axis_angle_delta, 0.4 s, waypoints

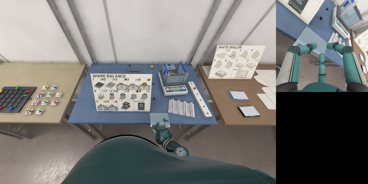R 292 -255 77, 78 -39 -49, -31 -92 24, 33, tips 0 -26 152, 21 12 152, -21 12 152. Base. Camera 100 -22 781, 56 -18 -81, -30 -95 0

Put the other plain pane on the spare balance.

position: -1.9 0.6 -2.5; rotation: 0.78 -0.50 -0.38 36.1; gripper: 3.6; thumb: 0.0 0.0 0.0; index: 0.2 0.1 0.1; middle: -0.2 0.1 0.1
base: 0.0 0.0 0.0
